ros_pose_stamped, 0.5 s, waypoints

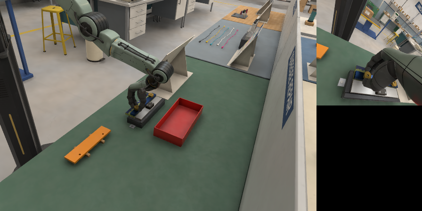R 444 -353 75, 0 0 -100, -34 94 0, 22, tips 21 34 148, 31 76 150, 9 75 150, -14 52 67. Base. Camera 118 -1179 712, 39 72 -57, 91 -41 10
pose: {position: {x: 0.4440, y: -0.3525, z: 0.0749}, orientation: {x: -0.175, y: 0.985, z: 0.001, w: 0.000}}
gripper: {position: 0.0223}
thumb: {thumb_x: 0.0206, thumb_y: 0.0340, thumb_z: 0.1485}
index: {index_x: 0.0309, index_y: 0.0756, index_z: 0.1496}
middle: {middle_x: 0.0089, middle_y: 0.0752, middle_z: 0.1495}
ring: {ring_x: -0.0141, ring_y: 0.0521, ring_z: 0.0672}
base: {forward: 0.0000, left: 0.0000, turn_left: 0.000}

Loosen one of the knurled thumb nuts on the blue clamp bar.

pose: {position: {x: 0.4434, y: -0.3532, z: 0.0747}, orientation: {x: 0.180, y: 0.984, z: 0.001, w: -0.002}}
gripper: {position: 0.0289}
thumb: {thumb_x: 0.0202, thumb_y: 0.0303, thumb_z: 0.1485}
index: {index_x: 0.0309, index_y: 0.0790, index_z: 0.1497}
middle: {middle_x: 0.0084, middle_y: 0.0788, middle_z: 0.1495}
base: {forward: 0.0001, left: 0.0000, turn_left: 0.000}
